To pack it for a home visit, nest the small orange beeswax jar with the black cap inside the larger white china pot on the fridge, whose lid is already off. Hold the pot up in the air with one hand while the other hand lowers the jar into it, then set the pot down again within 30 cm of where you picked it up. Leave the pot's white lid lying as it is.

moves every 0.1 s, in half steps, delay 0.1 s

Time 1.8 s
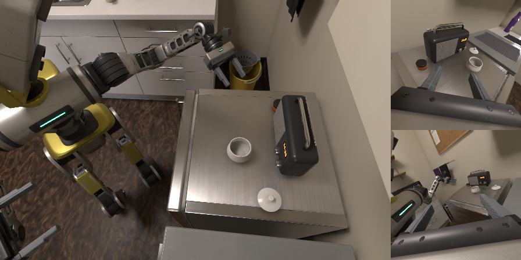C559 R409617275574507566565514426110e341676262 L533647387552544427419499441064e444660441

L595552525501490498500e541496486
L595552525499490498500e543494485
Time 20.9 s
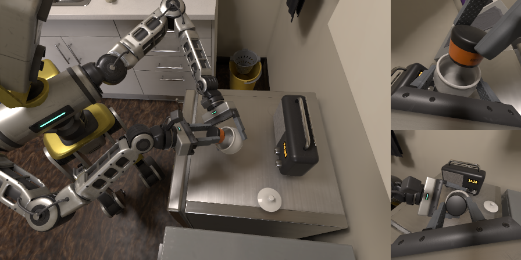C559 R506638330587541528539477411047e401636276 L521656328535536414426567498088e473607436

hold
R508510502
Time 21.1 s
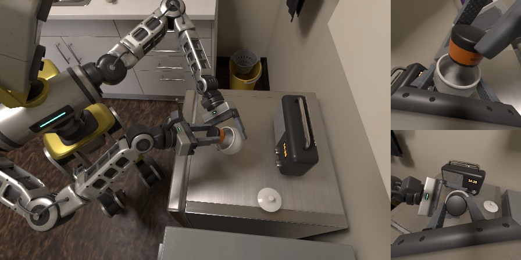C559 R506638330587541528539477411047e401636276 L521656328535537414426567498088e473607436

R516520502
R518526503
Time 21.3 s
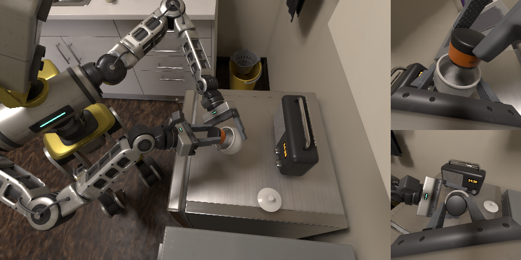C559 R508640330587541528539477411047e401637277 L521656328535537414425567498088e473607436

R518528503
R517526505
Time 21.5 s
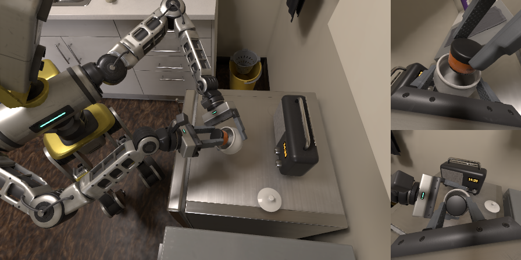C559 R509642330587541528539477411047e402637278 L521656328535537414425567498088e473607436

R515522504
R510516503
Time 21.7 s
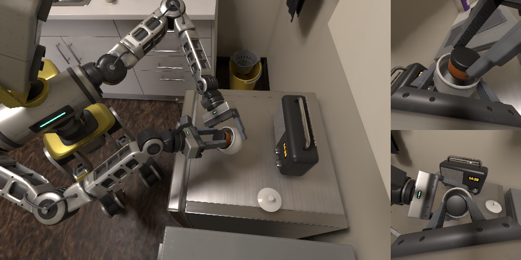C559 R512646331587541528539477411047e403638280 L521656328535537414425567498088e473607436

R506510500500500500510
R502504499500500500505
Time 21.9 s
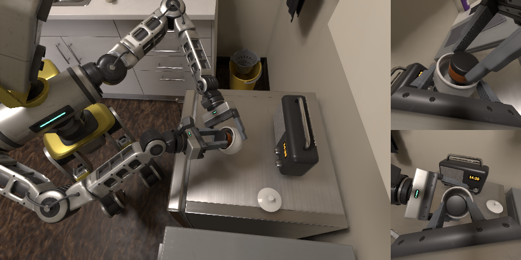C559 R512647331587541528539477411047e403639281 L521656328535537414425567498088e473607436

hold
hold
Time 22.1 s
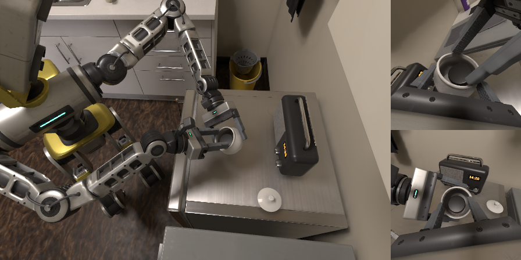C559 R513647331587541528539477411052e403639281 L521656328535537414425567498088e473607436

hold
R500500500
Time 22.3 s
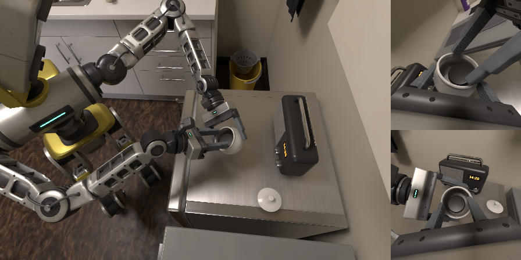C559 R512647331587541528539477411052e403639281 L521656328535537414425567498088e473607436

hold
hold
